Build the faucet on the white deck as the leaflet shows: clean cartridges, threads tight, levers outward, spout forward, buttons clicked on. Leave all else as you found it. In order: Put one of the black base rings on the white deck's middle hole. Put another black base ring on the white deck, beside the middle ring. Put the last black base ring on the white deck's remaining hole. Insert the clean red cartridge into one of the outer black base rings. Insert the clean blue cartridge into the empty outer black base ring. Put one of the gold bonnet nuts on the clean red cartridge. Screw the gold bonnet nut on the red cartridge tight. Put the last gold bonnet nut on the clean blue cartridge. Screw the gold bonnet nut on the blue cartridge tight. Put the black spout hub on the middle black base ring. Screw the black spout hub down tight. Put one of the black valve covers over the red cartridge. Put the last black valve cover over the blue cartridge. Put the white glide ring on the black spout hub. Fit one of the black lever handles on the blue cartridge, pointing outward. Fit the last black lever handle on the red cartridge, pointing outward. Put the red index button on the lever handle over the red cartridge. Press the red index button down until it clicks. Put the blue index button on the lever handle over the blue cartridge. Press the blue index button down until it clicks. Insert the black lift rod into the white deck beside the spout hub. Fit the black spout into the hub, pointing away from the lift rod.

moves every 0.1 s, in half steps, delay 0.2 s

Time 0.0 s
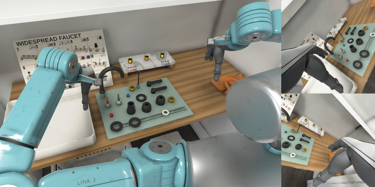C543 R558591381500600500504500600096t515488623i521606624m504606625e630555353 L456611368500600500496500400096t515512623i521394624m504394625e442588278

hold
B501500503
B502499510
B504498519
B507497529
B510496538
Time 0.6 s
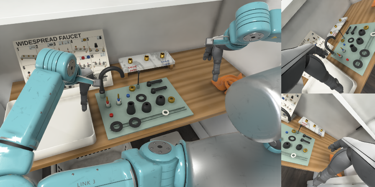C543 R557591382500600500502500600096t515488623i521606624m504606625e629555354 L454611366500600500498500400096t515512623i521394624m504394625e442588276

B512496547
B513495554
B515495561
B516494567
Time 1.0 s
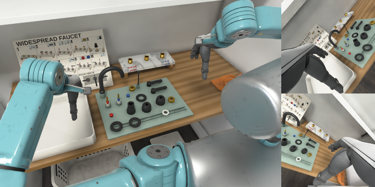C543 R546591384500600500490500599096t515488623i521606624m504606625e622555365 L446611356500600500510500401096t515512623i521394624m504394625e445588266

B518494572
B519494575
B519494578
B519493580
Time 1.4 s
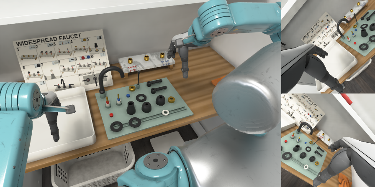C543 R527591384500600500469500595096t515488623i521606624m504606625e606555380 L435611336500600500531500405096t515512623i521394624m504394625e453588249

B520493580
B520493579
B519494577
B518494573
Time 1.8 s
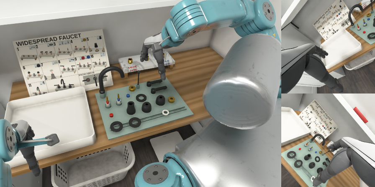C543 R506591380500600500447500585096t515488623i521606624m504606625e584555395 L429611311500600500553500415096t515512623i521394624m504394625e466588230

B517494569
B515495563
B514495557
B512496549
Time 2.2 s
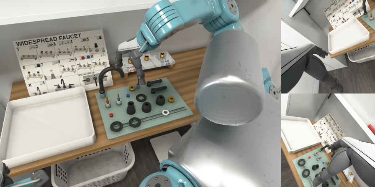C543 R488591371500600500430500571096t515488623i521606624m504606625e560555404 L428611287500600500570500429096t515512623i521394624m504394625e483588217

B510496541
B508497532
B505498523
B503499514
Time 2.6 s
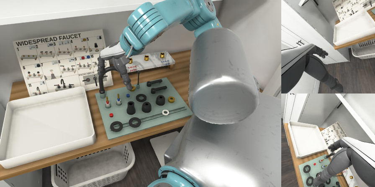C543 R478591364500600500420500560096t515488623i521606624m504606625e543555406 L430611272500600500580500440096t515512623i521394624m504394625e495588209

hold
hold
B500500500
R501502499499500499500
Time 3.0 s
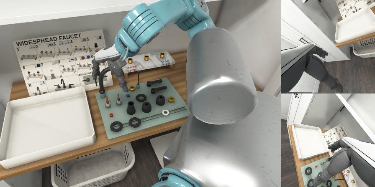C543 R475591362500600500418500558096t515488623i521606624m504606625e538555406 L431611268500600500582500442096t515512623i521394624m504394625e500588207

R502512493494500494500
R504528487486500488500e493508504
R509544478476502481500e490514510
R515554469465504473500e486522514
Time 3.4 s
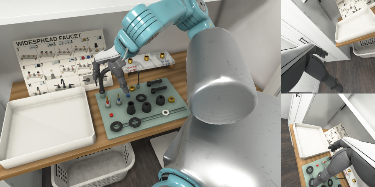C543 R476593361503600497418504557096t515488623i521606624m504606625e537556407 L431611268500600500582500442096t515512623i521394624m504394625e500588207

R520562458455506465500e481528515
R526566447448508458500e478534518
R532560438441514454500e476540521
R535550430436522448500e474546522
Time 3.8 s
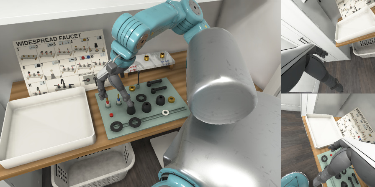C543 R480604352523593470424536555096t515488623i521606624m504606625e534560409 L431611268500600500582500442096t515512623i521394624m504394625e500588208

R531536426432528441500e476552524
R525518425430534437500e476554521
R512502429429540432500e477558522
R495490438430546428500e480560522
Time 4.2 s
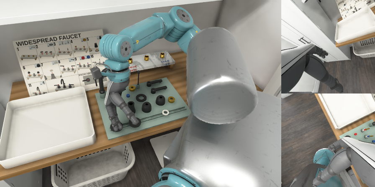C543 R488613335544554429457583536096t515488623i521606624m504606625e529569413 L431611268500600500582500442096t515512623i521394624m504394625e500588207

R477484450436548425500e481564518
R460482464442550423500e481568518
R444486476448550423500e486560514
R435494490453548426500e490556513
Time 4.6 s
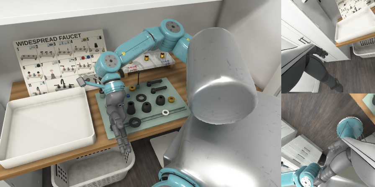C543 R485608322528492404512599495096t515488623i521606624m504606625e525582417 L431611268500600500582500442096t515512623i521394624m504394625e500588207

R434506500460544430500e493556513
R433516509467540434500e496548510
R438522513474534442500e496542507
R449524513478526452500e499532504
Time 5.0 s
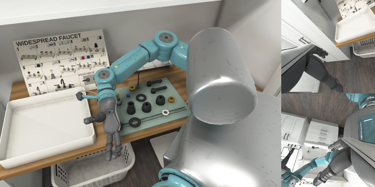C543 R470606320481459411551573455096t515488623i521606624m504606625e522594420 L431611268500600500582500442096t515512623i521394624m504394625e500588208

R462524512484520463500
R473518509489514474500
R486510505495508486500
hold
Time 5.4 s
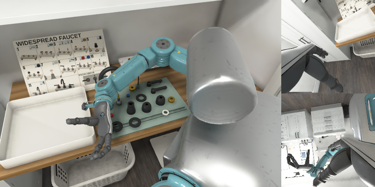C543 R459611324452458423561546436096t515488623i521606624m504606625e521601421 L431611268500600500582500442096t515512623i521394624m504394625e500588207

R500500500
R500500500500500500500
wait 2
R497498503500502497500
R491496506497508491500
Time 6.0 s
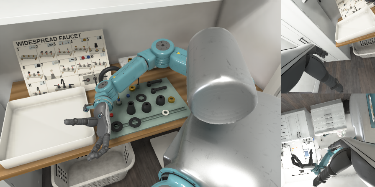C543 R457612324448459425562543434096t515488623i521606624m504606625e521603421 L431611268500600500582500442096t515512623i521394624m504394625e500588207

R481494512495514483500
R473492521493520473500
R467490529491526464500e515510521
R463492539487532457500
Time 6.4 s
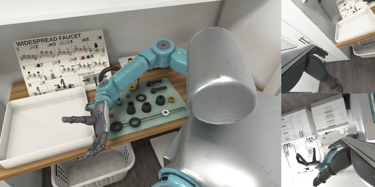C543 R454611326439462430560535429096t515488623i521606624m504606625e522604423 L431611268500600500582500442096t515512623i521394624m504394625e500588207

R460496550481538449500
R462500562478540440500e529518533
R468508570474542433500e533522534
R475516580470544429500e536522535
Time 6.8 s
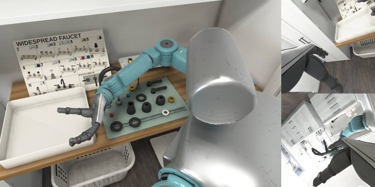C543 R445610336415481451548508413096t515488623i521606624m504606625e526606428 L431611268500600500582500442096t515512623i521394624m504394625e500588208

R489524586467544426500
R503534589466546424500
R518542591466548422500e546522536
R534548590463548422500
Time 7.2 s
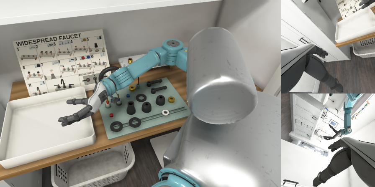C543 R441616354404522481512470405096t515488623i521606624m504606625e534610435 L431611268500600500582500442096t515512623i521394624m504394625e500588207

R550550586464548423500
R565552579467548426500e552516528
R577550573470548432500e552518525
R584550569473548434500e549516522
